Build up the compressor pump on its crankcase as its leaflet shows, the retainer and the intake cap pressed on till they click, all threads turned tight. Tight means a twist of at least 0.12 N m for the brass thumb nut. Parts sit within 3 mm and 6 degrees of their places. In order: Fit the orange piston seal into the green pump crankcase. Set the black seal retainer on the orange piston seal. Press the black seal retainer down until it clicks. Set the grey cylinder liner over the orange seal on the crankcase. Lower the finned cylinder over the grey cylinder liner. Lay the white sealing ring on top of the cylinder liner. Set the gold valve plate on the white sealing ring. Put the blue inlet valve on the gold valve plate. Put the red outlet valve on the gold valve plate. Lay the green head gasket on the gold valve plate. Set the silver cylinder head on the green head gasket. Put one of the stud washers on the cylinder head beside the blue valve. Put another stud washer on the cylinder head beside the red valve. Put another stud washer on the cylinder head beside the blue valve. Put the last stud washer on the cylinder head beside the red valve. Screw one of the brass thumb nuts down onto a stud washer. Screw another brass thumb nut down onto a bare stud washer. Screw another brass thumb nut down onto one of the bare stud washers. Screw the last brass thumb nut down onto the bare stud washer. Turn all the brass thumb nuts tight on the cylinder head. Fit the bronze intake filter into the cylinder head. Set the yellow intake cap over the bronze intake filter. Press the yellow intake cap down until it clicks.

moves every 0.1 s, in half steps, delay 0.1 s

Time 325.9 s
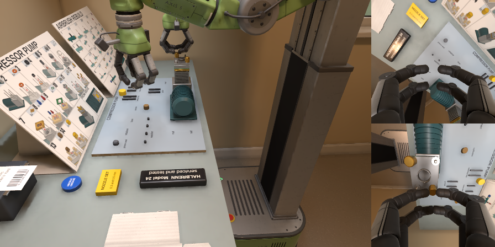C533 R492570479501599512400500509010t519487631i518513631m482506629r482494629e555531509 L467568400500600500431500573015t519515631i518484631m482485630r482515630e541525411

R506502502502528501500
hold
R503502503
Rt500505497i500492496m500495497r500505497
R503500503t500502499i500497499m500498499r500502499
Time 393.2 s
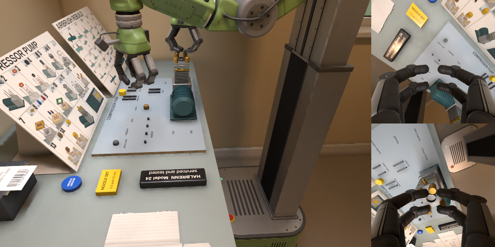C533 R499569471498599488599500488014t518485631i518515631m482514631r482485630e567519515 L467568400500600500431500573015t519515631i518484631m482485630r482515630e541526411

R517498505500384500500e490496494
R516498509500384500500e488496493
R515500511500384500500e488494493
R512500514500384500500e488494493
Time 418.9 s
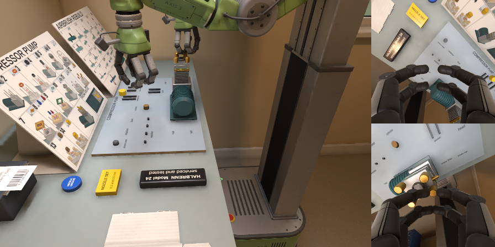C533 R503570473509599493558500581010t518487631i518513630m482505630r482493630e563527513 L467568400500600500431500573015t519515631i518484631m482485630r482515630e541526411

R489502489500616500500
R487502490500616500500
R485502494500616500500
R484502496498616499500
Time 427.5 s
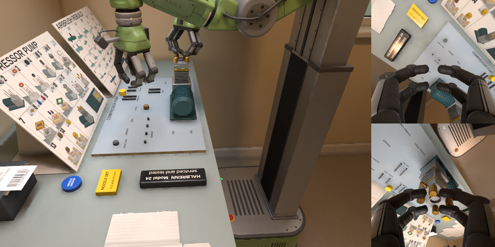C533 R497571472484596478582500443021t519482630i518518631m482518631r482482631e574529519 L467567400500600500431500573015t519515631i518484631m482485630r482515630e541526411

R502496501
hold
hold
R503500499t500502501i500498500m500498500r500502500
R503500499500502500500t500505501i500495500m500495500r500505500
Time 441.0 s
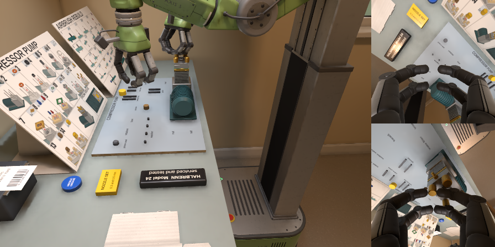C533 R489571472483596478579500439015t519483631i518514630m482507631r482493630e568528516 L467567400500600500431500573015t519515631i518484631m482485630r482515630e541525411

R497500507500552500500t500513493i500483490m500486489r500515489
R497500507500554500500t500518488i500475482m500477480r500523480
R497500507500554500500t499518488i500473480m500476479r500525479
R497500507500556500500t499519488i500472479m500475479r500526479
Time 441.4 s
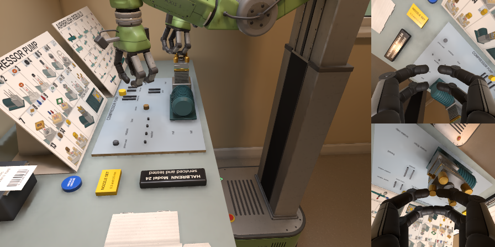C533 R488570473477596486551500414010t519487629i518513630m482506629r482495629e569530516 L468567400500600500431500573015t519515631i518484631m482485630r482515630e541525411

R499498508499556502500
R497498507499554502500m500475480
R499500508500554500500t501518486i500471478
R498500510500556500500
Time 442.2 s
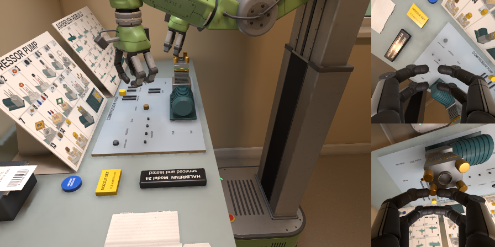C533 R487570477473596507474500403010t519488630i518514631m482506629r482495629e565531514 L468567400500600500431500573015t519515631i518484631m482485630r482515630e541525411

R504502510500556500500
R504500510500556500500
R504500510500556500500
R505502509500550500500
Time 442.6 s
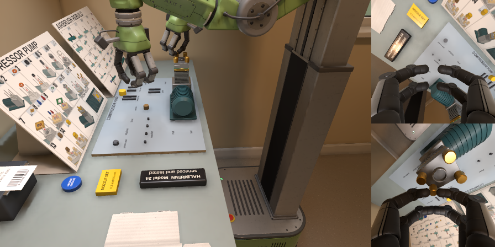C533 R488570478478596517439500421010t519488630i518514631m482506629r482495629e561531512 L467567400500600500431500573015t519515631i518484631m482485630r482515630e541525411

R503500508500532500500
hold
R502500505500502500500
hold
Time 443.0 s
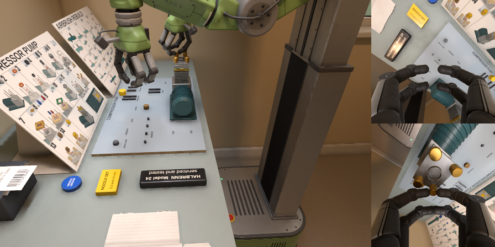C533 R489570479482596520424500434010t519488630i518514631m482506629r482495629e560531511 L467567400500600500431500573015t519515631i518484631m482485630r482515630e541525411

hold
R501500503500500500500
hold
hold
hold
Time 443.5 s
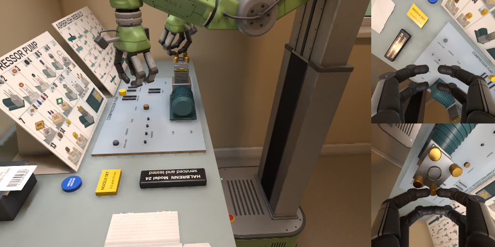C533 R489570479482596521424500435010t519488630i518514631m482506629r482495629e560531511 L467567400500600500431500573015t519515631i518484631m482485630r482515630e541525411

Rt499511493i500480488m500484489r500516489
R502500505500500500500t500502499i500496499m500496499r500504499
Rt500499500i500501500m500501500r500499500
R500498506t500498500m500502500r500498500
R500490504t500497500i500502500m500503499r500497499
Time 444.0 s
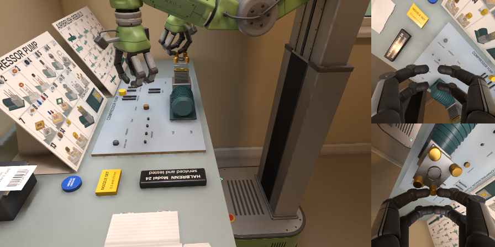C533 R489570479482596521424500435011t519487630i518514631m482507630r482494630e560531511 L467567400500600500431500573015t519515631i518484631m482485630r482515630e541525411

R504478502500494500500t500497500i500503500m500503499r500497499
R507474494498476495500t500494500i500506500m500510500r500490500
R511476485498454490500t500497500i500504500m500509501r500490501
R516486472496426488500i500501500
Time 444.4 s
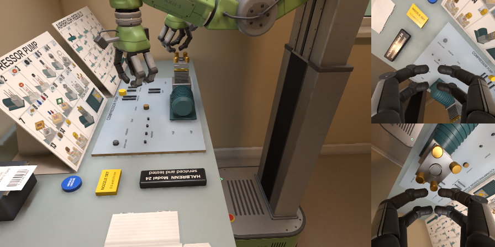C533 R489566478482597518432501427020t519482631i518518631m482513629r482488629e560528511 L467567400500600500431500573015t519515631i518484631m482485630r482515630e541525411

R522494463494404489500m500503501
R523498460493392491500
R523498460493390495500t499500500
R523500460494390500500
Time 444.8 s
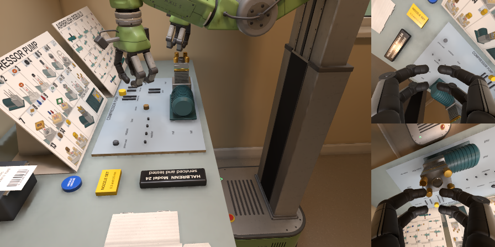C533 R493565470482598502494501400021t519482630i518519631m482518630r482482630e563528513 L467567400500600500431500573015t519515631i518484631m482485630r482515630e541525411

R521500461491390505500e520496515
R522500462492394510500e522496515
R521500465492404514500e520500515
R514510476495434511500e515506511
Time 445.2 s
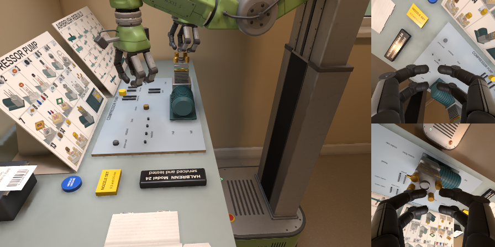C533 R497565461484597483566498425021t518482630i518518631m482518630r482482630e567527516 L467567400500600500431500573015t519515631i518484631m482485630r482515630e541525411

R509522489497466507500e510506506
R503524497497488503500
R502522501
R502514501500500500500
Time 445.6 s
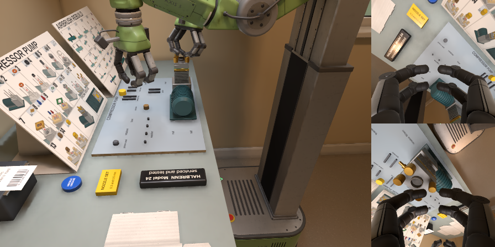C533 R499569459484596477582500442021t518482630i518518631m482518630r482482630e569529518 L467567400500600500431500573015t519515631i518484631m482485630r482515630e541525411

hold
hold
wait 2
Rt500505500i500495499m500495500r500505500
R500498500
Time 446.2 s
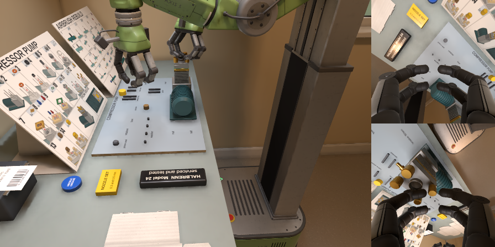C533 R499570459484596477582500442021t518482630i518518631m482518630r482482630e569529518 L467567400500600500431500573015t519515631i518484631m482485630r482515630e541525411

R500498500500502500500t500505500i500495500
Rt500498500i500495500m500495500r500505500
Ri500501500m500495500r500505500
R502500501i500501500m500495500r500505500
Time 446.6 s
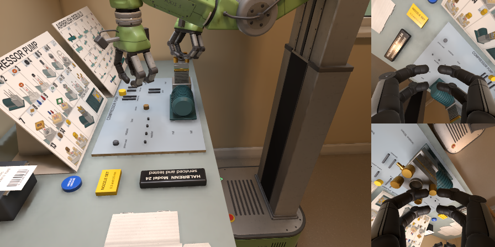C533 R499570459484596477581500442013t518484631i518514631m482512630r482488630e569529517 L467567400500600500431500573015t519515631i518484631m482485630r482515630e541525411

R502500501500502500500m500495500r500505500
R501500503500506500500m500495500r500505500
R498500504500522500500t500505498i500494497m500496497r500504497
R498500506500542500500t500513493i500483490m500485489r500515489
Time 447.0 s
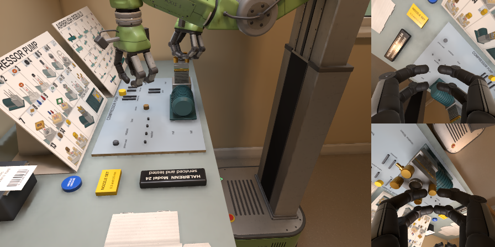C533 R498570459483596478579500439016t518483631i518515631m482507631r482493631e569529518 L467567400500600500431500573015t519515631i518484631m482485630r482515630e541525411

R498498506499552502500t500519489i500474482m500477481r500523481
R497498507499556502500t500518488i500473480m500475479r500525479
R497498507500556500500t501519488i500472479
R497498507500556500500m500475480r500525480
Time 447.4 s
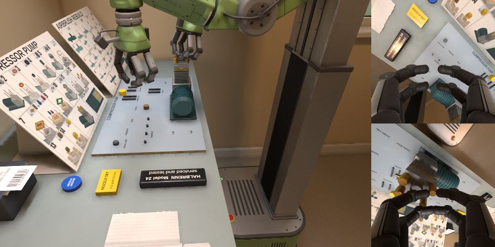C533 R497570460476596486551500414010t517487630i518513630m482505628r482495629e569530518 L468567400500600500431500573015t519515631i518484631m482485630r482515630e541525411

R497498507500554500500i500471478
R501500509500554500500
R501500509500556500500
R501500509500556500500
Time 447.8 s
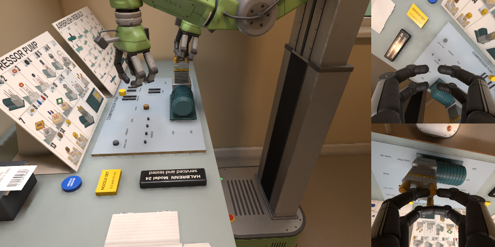C533 R497570462472596496514500401010t520488630i518514631m482505629r482495629e567531516 L467567400500600500431500573015t519515631i518484631m482485630r482515630e541525411

R502500510498556499500
R502500510500556500500
R502500510500556500500
R505500509500556500500
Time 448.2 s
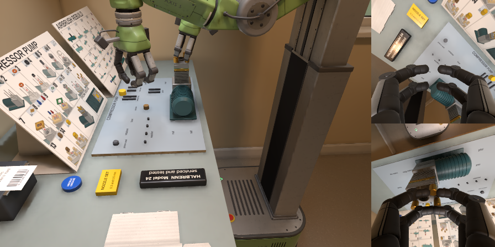C533 R497570464473596507474500403010t520488630i518514631m482505629r482495629e564531513 L467567400500600500431500573015t519515631i518484631m482485630r482515630e541525411

R505500509500556500500
R505500509500554500500e486492486
R507500509500554500500e486488486 Le500500500
R507500509500552500500
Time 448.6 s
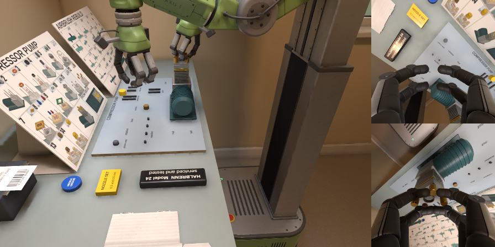C533 R498570465478596517439500421010t520488630i518514631m482505629r482495629e561530510 L467567400500600500431500573015t519515631i518484631m482485630r482515630e541525411

R504500506500534500500
hold
hold
R502500505499502502500t499514490i501477484m500480485r500520485
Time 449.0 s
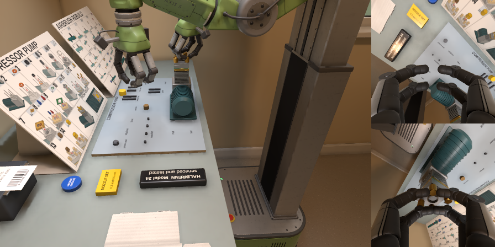C533 R498570466482596521425500434010t520488630i518513631m482505629r482495629e560529509 L467567400500600500431500573015t519515631i518484631m482485630r482515630e541525411

Rt499505497i500491496m500492496r500508496
Rt500499500i500499500m500500501r500500501
R500498504500500500500t500498500i500501500m500501500r500499500
R500490504t500497500i500502500m500502499r500499499
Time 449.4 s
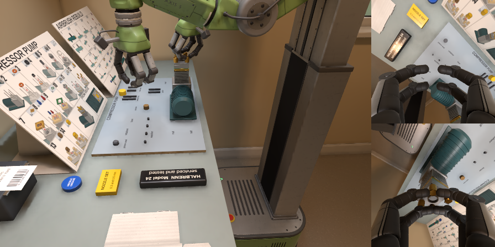C533 R498570466482596521424500435011t519487630i518514631m482506630r482494630e560529509 L467567400500600500431500573015t519515631i518484631m482485630r482515630e541525411

R500480504499494497500t500497500i500503500m500502499r500498499
R498474506498474495500t500495500i500506500m500506500r500493500
R495476507497452492500t500497500i500504500m500510501r500490501
R490484509496426490500i500502500
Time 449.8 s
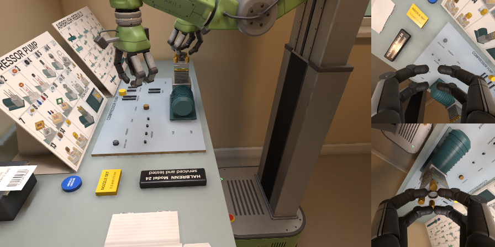C533 R498566467482597518432501427019t519482631i518518631m482510630r482489630e560527510 L467567400500600500431500573015t519515631i518484631m482485630r482515630e541525411

R486494512495404487500t499500500
R483498515495392491500i500499500
R481500514493390495500r500499500
R481500514493390501500m500501500r500499500
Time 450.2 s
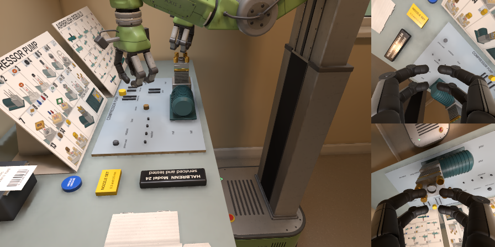C533 R494565469482598502494500400021t518482631i518518631m482517630r482483631e563527513 L467567400500600500431500573015t519515631i518484631m482485630r482515630e541525411

R481498514493392506500
R484500513493394512500
R486502512494404515500
R492512508495432511500
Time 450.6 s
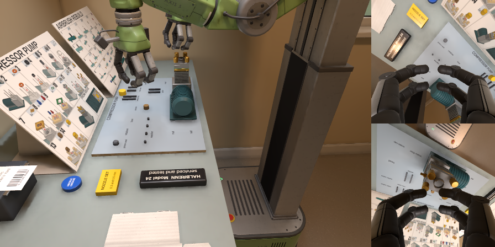C533 R490565471484597483565497424020t518482631i518518631m482518630r482482631e567527515 L467567400500600500431500573015t519515631i518484631m482485630r482515630e541525411

R496520505497464507500
R499524502498486504500
R502522501
R502514501
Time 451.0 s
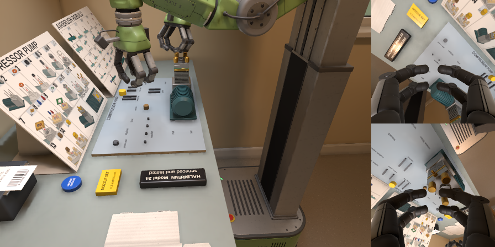C533 R489569471484596477582499443020t518482631i518518631m482518630r482482631e568528516 L467567400500600500431500573015t519515631i518484631m482485630r482515630e541525411

hold
hold
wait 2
Rt500505500i500495500m500495500r500505500
R500498500
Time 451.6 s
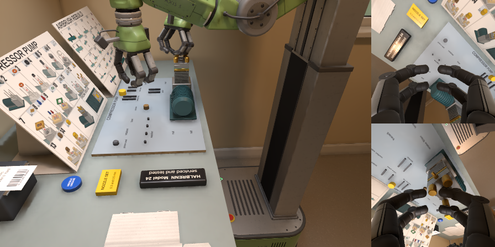C533 R489570471484596477582500442020t518482631i518518631m482518630r482482631e568528516 L467567400500600500431500573015t519515631i518484631m482485630r482515630e541525411

Rt500505500i500495500m500495500r500505500
R502500501500502500500t500499500m500495500r500505500
R502500501i500500499m500495500r500505500
Rm500495500r500505500
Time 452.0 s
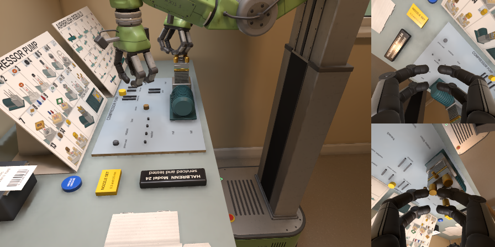C533 R489570471484596477581499442013t518485631i518514631m482512631r482488631e568528516 L467567400500600500431500573015t519515631i518484631m482485630r482515630e541525411

Rm500495500r500505500
R501500503500506500500m500495500r500505500
R498498504500524500500t500504498i500494497m500495497r500505497
R498498506500542500500t500512493i500483490m500486489r500515489
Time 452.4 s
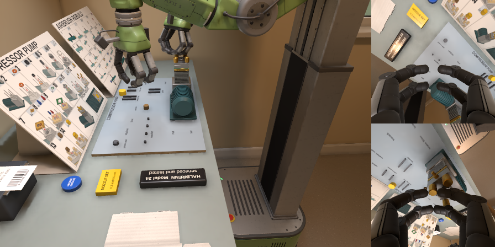C533 R488571472483596478579499439015t518484631i518515631m482507631r482493631e568529516 L467567400500600500431500573015t519515631i518484631m482485630r482515630e541525411

R498498506500552500500t500518489i500474482m500478481r500523480
R497498507500554500500t500517489i500473480m500476480r500524479
R497500507500554500500t500519488i500472480m500475481r500525480
R497500507500556500500i500471479
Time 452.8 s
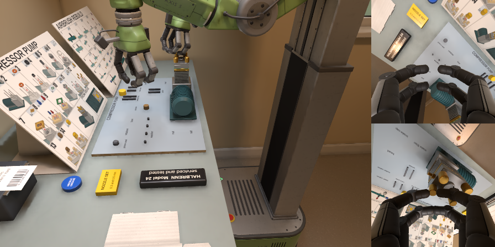C533 R488570473477596485552499414010t518487630i518514630m482505628r482495629e568530516 L467567400500600500431500573015t519515631i518484631m482485630r482515630e541525411

R497500507500556500500
R497500507500556500500m500475480r500525479
R497500507502556501500
R499500508500556500500
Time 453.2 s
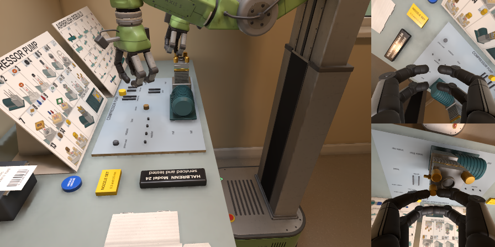C533 R487570475473596496514500401010t517488631i518514631m482505629r482495629e567531516 L468567400500600500431500573015t519515631i518484631m482485630r482515630e541525411

R499500508499556502500
R500502511500556500500t502519485
R502502510500556500500
R502502510500556500500
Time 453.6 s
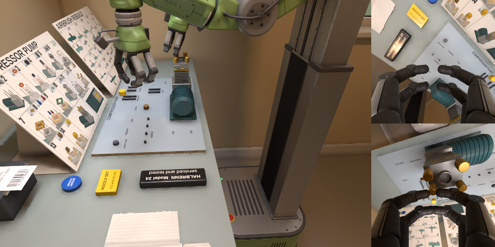C533 R487570477474596507475500403010t518487631i518513630m482505629r482495629e564531514 L467567400500600500431500573015t519515631i518484631m482485630r482515630e541525411

R505502509500556500500
R507502509500556500500
R508502508500556500500
R508502508500552500500
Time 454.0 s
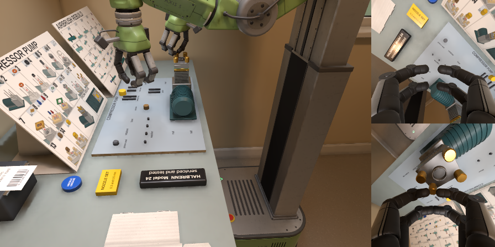C533 R488570478478596516439500421010t519487631i518513630m482505629r482495629e561531512 L467567400500600500431500573015t519515631i518484631m482485630r482515630e541525411

R507502505500534500500
R503502503500516500500
hold
hold
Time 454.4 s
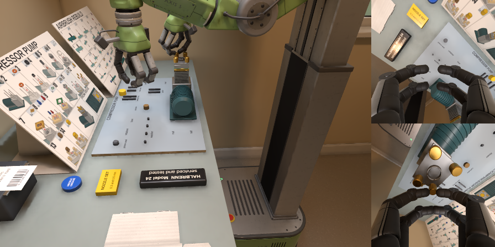C533 R488570479482596520425500434010t519487631i518513631m482505629r482495629e559531510 L468567400500600500431500573015t519515631i518484631m482485630r482515630e541525411

hold
R502500501 L501496503
hold
hold
hold
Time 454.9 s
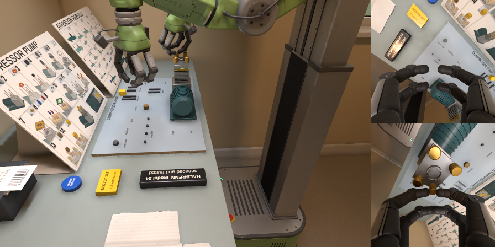C533 R488570479482596520425500434010t519487631i518513631m482505629r482495629e559531510 L467566400500600500431500573015t519515631i518484631m482485630r482515630e541525411

R502498501500500500500 L502496501
hold
Rm500476480
Rm500477480r500524479
Rt499515489i500479486m500483486r500517486
